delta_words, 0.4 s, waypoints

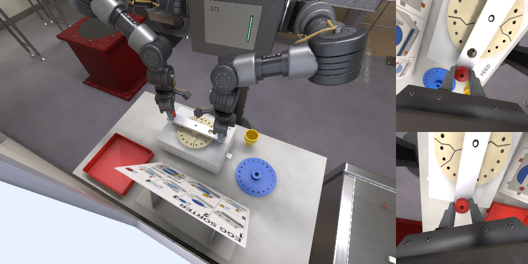R -149 626 500, 0 100 0, -5 0 -100, 31. L 55 627 394, 0 100 0, 25 0 97, 31. Base. Camera 787, -5 84 54, 100 6 0

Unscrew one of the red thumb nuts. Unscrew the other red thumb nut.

R away 1 ccw 49 open 12 L right 0 ccw 49 open 11 B500500500
